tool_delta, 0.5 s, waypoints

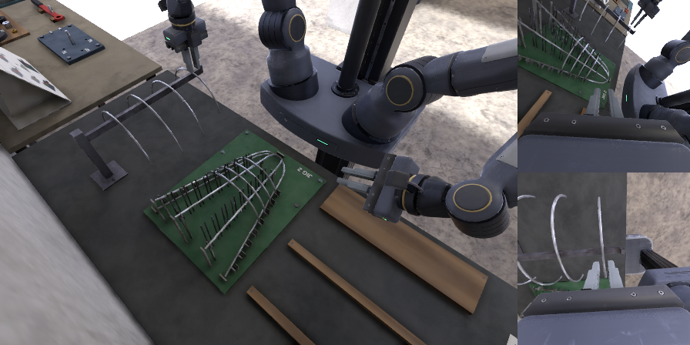R -203 488 750, 0 100 -1, 66 0 75, 15. L 174 473 331, -59 51 62, 43 -45 79, 13. Base. Camera 684, -1 81 59, 100 1 0

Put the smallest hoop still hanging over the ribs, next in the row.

R500500526499500500500 L500500500 B500500500
